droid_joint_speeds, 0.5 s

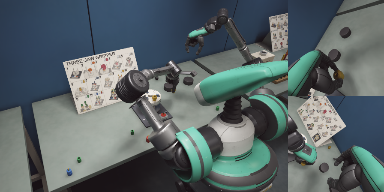R joints 113 41 -48 91 87 -103 18, 519 -159 335, -1 0 -100, 84 54 0, 21, tips 16 22 125, 15 71 126, 6 44 74, -10 40 66, -22 39 60. L joints 143 20 -118 102 99 -42 43, 519 -67 122, 0 -1 -100, -78 62 -1, 10, tips 15 -31 124, 15 -65 125, 7 -45 63, -10 -41 57, -22 -41 51. Torso joints 164. Base. Camera -258 560 840, 69 -38 -62, -47 -88 2

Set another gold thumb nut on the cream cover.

[0.01, 0.00, 0.00, 0.00, 0.00, -0.01, 0.00, 0.79, 0.000, 0.000, 0.000, 0.000, 0.000, 0.000, 0.000, 0.000, 0.000, 0.000, 0.000, 0.000, 0.000, 0.000, 0.000, 0.16, 0.20, 0.01, 0.04, -0.25, -0.64, 0.88, 1.00, 0.000, 0.000, 0.000, 0.000, 0.000, 0.000, 0.000, 0.000, 0.000, -0.002, -0.003, -0.003, -0.001, -0.003, 0.000, -0.002, 0.000, 0.000, 0.000]
